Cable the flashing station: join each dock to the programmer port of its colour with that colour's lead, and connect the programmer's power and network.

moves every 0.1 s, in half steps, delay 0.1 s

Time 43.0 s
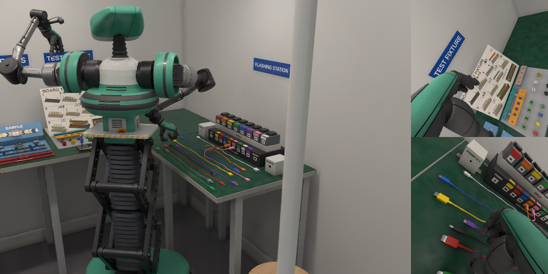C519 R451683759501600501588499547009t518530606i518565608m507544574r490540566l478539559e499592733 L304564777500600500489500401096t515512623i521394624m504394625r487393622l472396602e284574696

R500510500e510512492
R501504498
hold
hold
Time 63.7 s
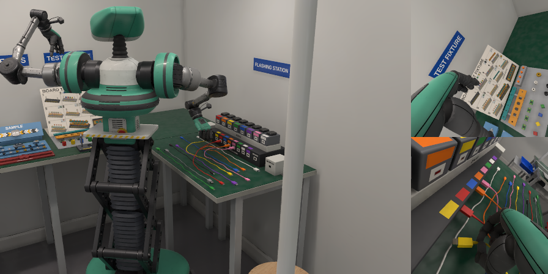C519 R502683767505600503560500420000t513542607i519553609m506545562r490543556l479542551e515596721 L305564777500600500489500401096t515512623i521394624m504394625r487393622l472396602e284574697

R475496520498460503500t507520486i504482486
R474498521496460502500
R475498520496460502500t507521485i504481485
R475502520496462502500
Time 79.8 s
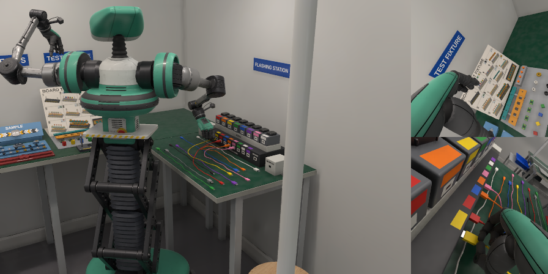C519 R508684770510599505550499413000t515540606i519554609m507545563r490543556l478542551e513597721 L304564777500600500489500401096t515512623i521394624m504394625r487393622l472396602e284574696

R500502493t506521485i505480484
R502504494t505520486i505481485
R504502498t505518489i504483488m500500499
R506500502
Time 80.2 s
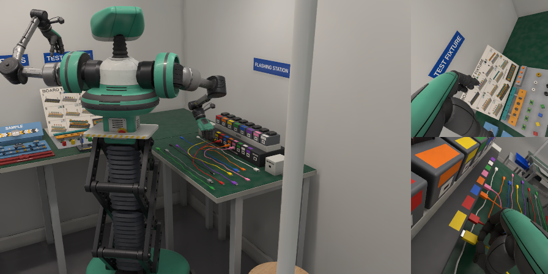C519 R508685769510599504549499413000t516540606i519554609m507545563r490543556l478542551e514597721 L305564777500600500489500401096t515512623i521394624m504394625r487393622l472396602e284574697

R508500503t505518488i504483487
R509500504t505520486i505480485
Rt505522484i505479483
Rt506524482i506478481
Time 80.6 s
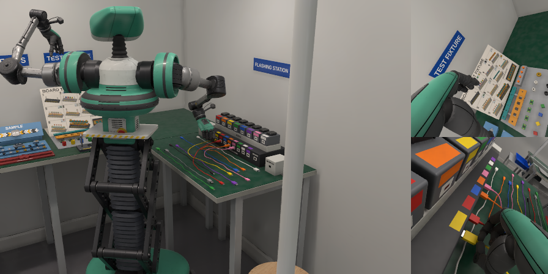C519 R508685769510599504549499413000t515541606i519554609m507545563r490543556l478542551e514597721 L304564777500600500489500401096t515512623i521394624m504394625r487393622l472396602e284574696

hold
Rr500500499
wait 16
R506500502
R503500499
R498498499
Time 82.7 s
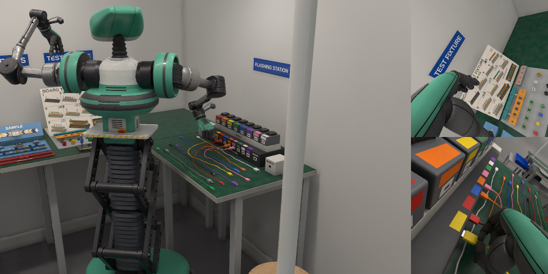C519 R508685769510599504549499413000t515541606i519554609m507545563r490543556l478542551e514597721 L304564777500600500489500401096t515512623i521394624m504394625r487393622l472396602e284574696

R496498500
R498498503
R501498506
R506498506
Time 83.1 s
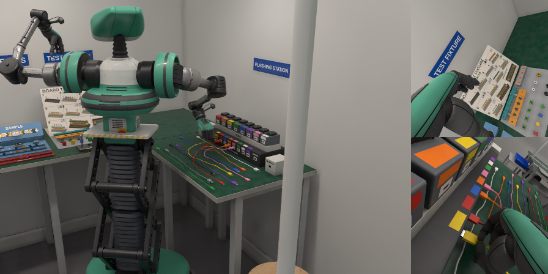C519 R508685769510599504549499413000t515541606i519554609m507545563r490543556l478542551e514597721 L305564777500600500489500401096t515512623i521394624m504394625r487393622l472396602e284574697

R507498504
hold
R508500503
hold
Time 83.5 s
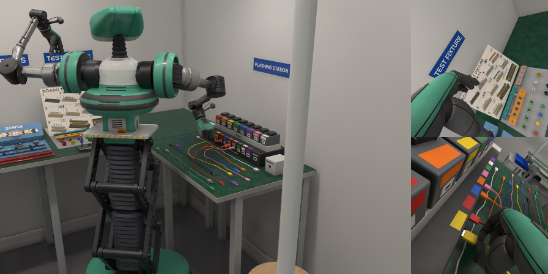C519 R508684769510599504549499413000t515541606i519554609m507545563r490543556l478542551e513597721 L304564777500600500489500401096t515512623i521394624m504394625r487393622l472396602e284574696

hold
R503498502
R502498501
R498498499
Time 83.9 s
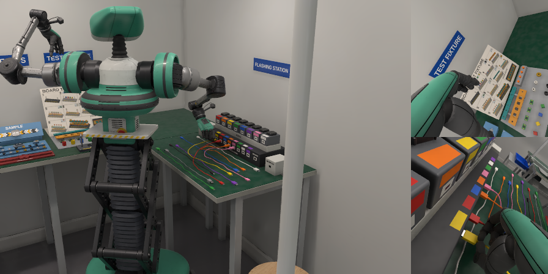C519 R508684769510599504549499413000t515541606i519554609m507545563r490543556l478542551e513597721 L304564777500600500489500401096t515512623i521394624m504394625r487393622l472396602e284574696

R496498500
R498496503
R502496504
R505496503
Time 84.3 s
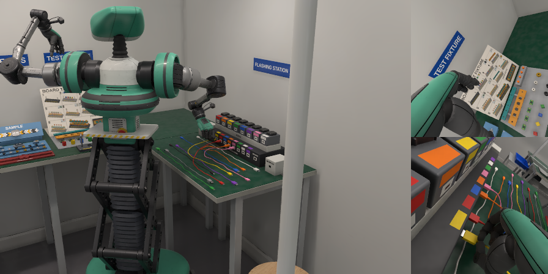C519 R508684770510599504549499413000t515541607i519554609m507545563r490543556l478542551e513597721 L304564777500600500489500401096t515512623i521394624m504394625r487393622l472396602e284574697

R507498504
hold
hold
hold
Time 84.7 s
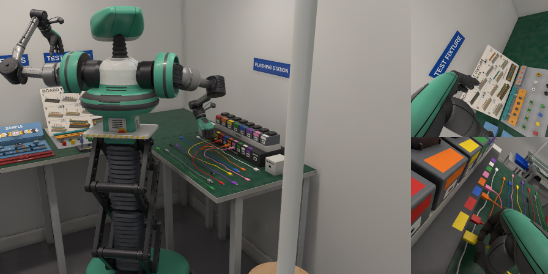C519 R508684770510599504549499413000t515541607i519554609m507545563r490543556l478542551e513597722 L304564777500600500489500401096t515512623i521394624m504394625r487393622l472396602e284574696

R505500503
R507500507
R511498509
R514498511
R514498511
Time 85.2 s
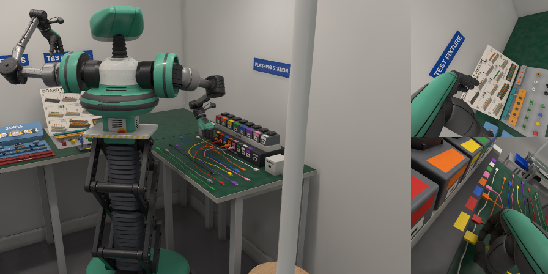C519 R509684771510599504549499413000t515541607i519554609m507545563r490543556l478542551e513597722 L304564777500600500489500401096t515512623i521394624m504394625r487393622l472396602e284574696

R512500510
hold
hold
hold
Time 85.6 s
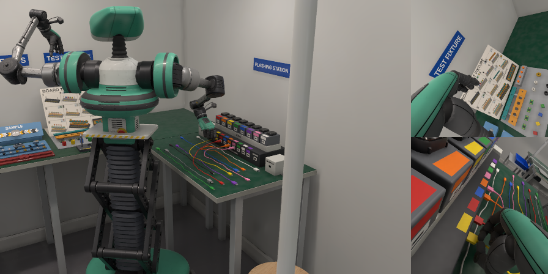C519 R510684771510599504549499413000t515541607i519555609m507545563r490543556l478542551e512597722 L304564777500600500489500401096t515512623i521394624m504394625r487393622l472396602e284574696

hold
Rt506521484i505479483m500500501r500500501
R509498508t504509492i503489491m500499505r500498503l501499503
Rt503496499i500503497m500499506r500499505l501497505
Rt502490500i499508499m499499510r500498505l500498504
Rt502489501i499508499
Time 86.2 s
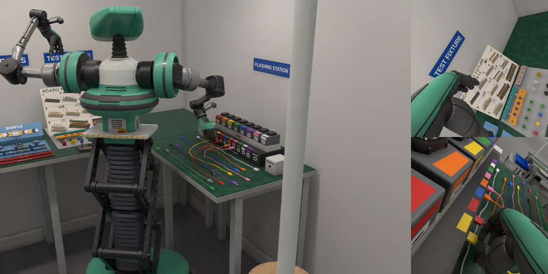C519 R510684771510599504549499413000t516540605i518557608m507543568r490541560l479539555e512597722 L304564777500600500489500401096t515512623i521394624m504394625r487393622l472396602e284574696

Rt501489502i499507500r500500502l500500502
Rt500497501r500500502
Ri500503500r500500502l501500502
R508500498t500502499r500500502l501500502
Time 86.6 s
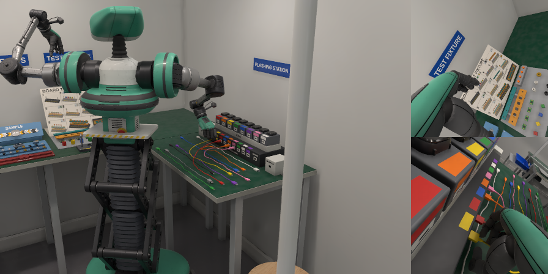C519 R510684772510599504549499413009t517530607i518564607m506543574r490541563l478539558e512597722 L304564777500600500489500401096t515512623i521394624m504394625r487393622l472396602e284574697

R506502499t500501499r500500502
R499502497i500499501r500500502
R493500496i500498500l500500501
R493498496i500497500
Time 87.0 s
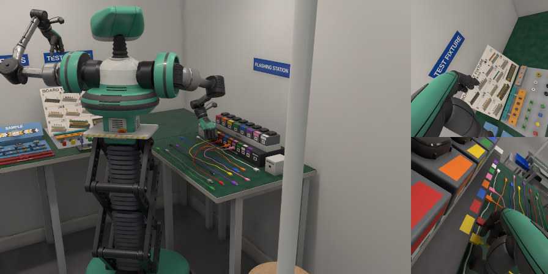C519 R510684772510599504549499413008t517531606i518565608m506543574r490541566l479539559e513597722 L305564777500600500489500401096t515512623i521394624m504394625r487393622l472396602e284574697

R493494496i500498500
R492486495
R486478489
R484472473499500502500
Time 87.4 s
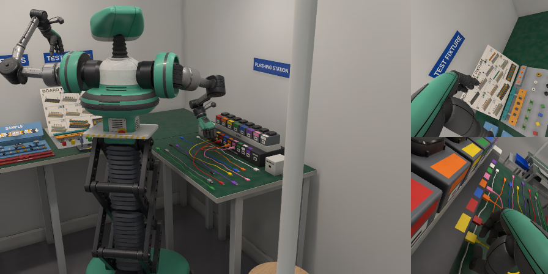C519 R508681770510599504549499413007t517531606i518563608m506543574r490541566l479539560e514596721 L304564777500600500489500401096t515512623i521394624m504394625r487393622l472396602e284574696

R492468454498500503500
R507472433497498505500
R525480416497498508500
R541488403497498508500
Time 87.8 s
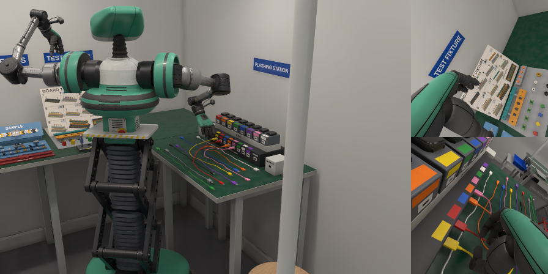C519 R508676760508600503550499414007t517531606i518563608m506543574r490541566l479539560e524592712 L304564777500600500489500401096t515512623i521394624m504394625r487393622l472396602e284574696

R554492397496500507500
R558496402494500506500
R559500412496498507500
R553504432497498505500
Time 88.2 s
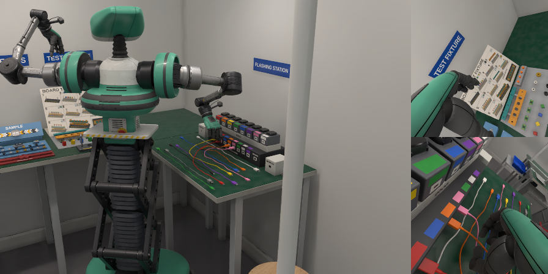C519 R518675740503600501551500414007t517531606i518563608m506543574r490541566l479539560e534588694 L305564777500600500489500401096t515512623i521394624m504394625r487393622l472396602e284574696

R546508454
R536512478499500502500
R527512496499500502500
R515510503
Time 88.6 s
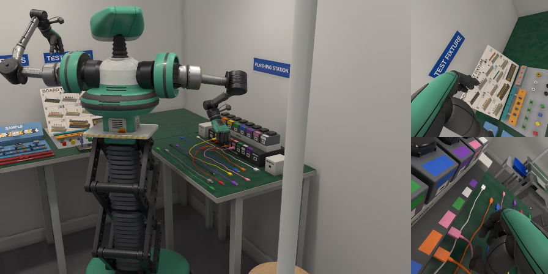C519 R527677732500600501552500414007t517531606i518563608m506543574r490541566l479539560e536586687 L305564777500600500489500401096t515512623i521394624m504394625r487393622l472396602e284574696

R505504503
hold
hold
hold
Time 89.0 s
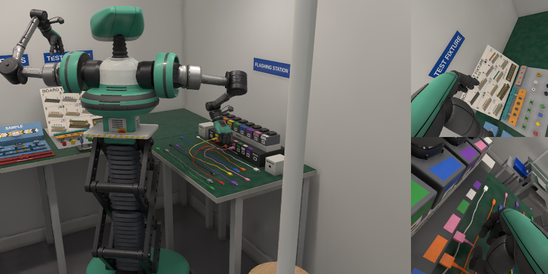C519 R528678732500600500552500414007t517531606i518563608m506543574r490541566l479539560e536586687 L304564777500600500489500401096t515512623i521394624m504394625r487393622l472396602e284574696

R505506503500498500500
R510512507500496500500
R515518507500496500500
R515520507500494500500
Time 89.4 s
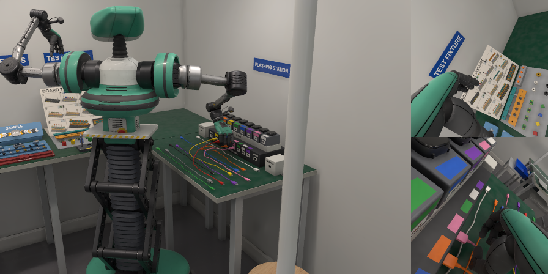C519 R530680734500600500554500416007t517531606i518563608m506543574r490541566l479539560e536587688 L305564777500600500489500401096t515512623i521394624m504394625r487393622l472396602e284574696

R509522504
R506520502
R502516501e497500512
R500510500
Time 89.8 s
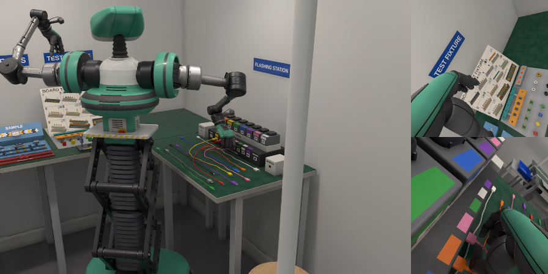C519 R531684734500600500555500416007t517531606i518563608m506543574r490541566l479539560e535588690 L305564777500600500489500401096t515512623i521394624m504394625r487393622l472396602e284574696

hold
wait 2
R500500500t500502501i500497500
Rt500504501i500495500
Rt500504500i501495500
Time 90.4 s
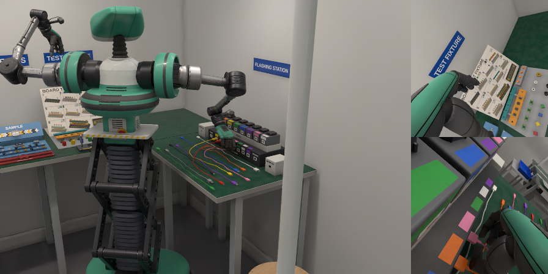C519 R531685734500600500555500416004t517533607i518561608m506543574r490541566l479539560e535588691 L305564777500600500489500401096t515512623i521394624m504394625r487393622l472396602e284574697

Rt500503500i501494500
Rt500502500i501494500
Rt500502500i500494500
Rt500502499i500495499
